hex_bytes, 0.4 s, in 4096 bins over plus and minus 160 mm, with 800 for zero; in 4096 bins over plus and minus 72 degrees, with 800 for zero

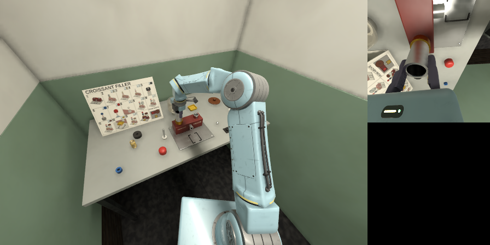R -20 492 547, 0 100 0, 55 0 -84, 41. Base. Head 5 45. Camera 647, 0 71 70, 100 0 0

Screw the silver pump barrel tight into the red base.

74C7B18028047FBD0E907800800800800800
